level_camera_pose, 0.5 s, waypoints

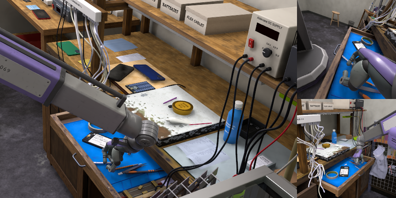R -53 911 1154, -30 93 -20, -43 5 90, 3, tips 17 31 105, 18 64 105, 6 35 86, -8 31 77, -18 31 68. Camera 934, 5 48 88, 99 -10 0
R487728539470593480457505590003t500500500i500500500m500500500r500500500l500500500

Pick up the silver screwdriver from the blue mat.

R486728549488599498485501599004i500499500m500501501r500500501l500501502
